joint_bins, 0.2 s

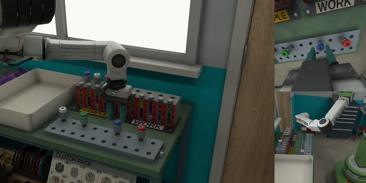R joints -59 62 106 106 -58 -84 -53, 700 -24 888, 0 0 -100, 0 -100 0, 36. Torso joints 548. Base. Camera -131 -412 1434, 84 32 -44, 36 -93 2

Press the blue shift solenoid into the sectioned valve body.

129 127 133 122 130 135 129 99 128 128 128 128
